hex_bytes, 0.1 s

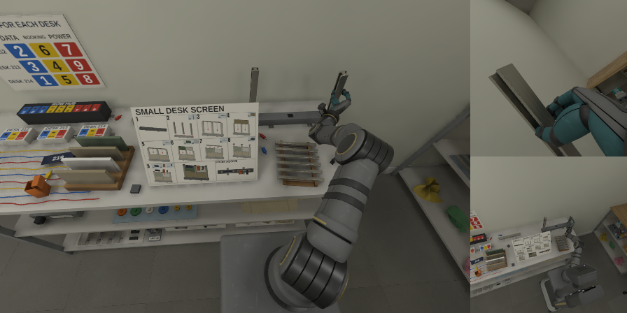R 415 497 690, 0 -9 100, 98 -21 -1, 12, tips 12 28 104, 17 53 105, 4 52 105. Base. Camera 694, 0 81 59, 100 0 0

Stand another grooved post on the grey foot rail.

7FE82C8208077C1838FFF800800800800800800800800800800800800
